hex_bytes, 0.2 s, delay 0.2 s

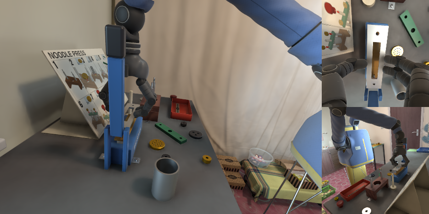R -77 207 457, 3 100 0, 100 -3 -4, 38, tips 0 -31 159, 15 29 160, -15 29 160. Base. Camera 316, 4 36 93, 99 -12 0

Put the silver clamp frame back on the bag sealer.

8007F3838800800800D9E800800800800800800800800800800800800
